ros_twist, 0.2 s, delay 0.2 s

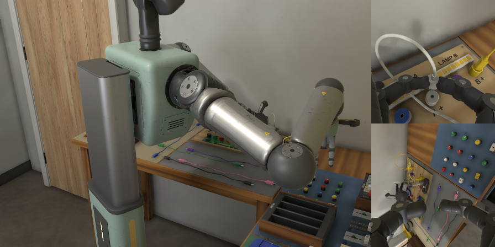R 479 -342 286, 56 44 -70, -48 -52 -71, 16, tips 0 -18 129, 23 102 129, 0 16 130, -23 102 129. L 755 113 67, 84 -16 -52, -19 -98 1, 6, tips 0 13 128, 23 -88 140, 0 -11 131, -23 -77 145. Base. Camera -535 -1059 849, 51 76 -40, 82 -57 -3

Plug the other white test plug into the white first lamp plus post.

right_twist: {linear: {x: 0.002, y: -0.001, z: -0.001}, angular: {x: 0.00, y: 0.00, z: 0.00}}
right_gripper: {position: 0.016}
right_thumb: {thumb_x: 0.000, thumb_y: 0.000, thumb_z: 0.000}
right_index: {index_x: 0.000, index_y: 0.000, index_z: 0.000}
right_middle: {middle_x: 0.000, middle_y: 0.000, middle_z: 0.000}
right_ring: {ring_x: 0.000, ring_y: 0.000, ring_z: 0.000}
left_twist: {linear: {x: -0.047, y: 0.005, z: -0.010}, angular: {x: -0.03, y: 0.04, z: 0.00}}
left_gripper: {position: 0.000}
left_thumb: {thumb_x: 0.000, thumb_y: -0.015, thumb_z: -0.009}
left_index: {index_x: 0.000, index_y: 0.000, index_z: 0.000}
left_middle: {middle_x: 0.000, middle_y: 0.017, middle_z: -0.014}
left_ring: {ring_x: 0.000, ring_y: 0.000, ring_z: 0.000}
cmd_vel: {linear: {x: 0.000, y: 0.000}, angular: {z: 0.00}}
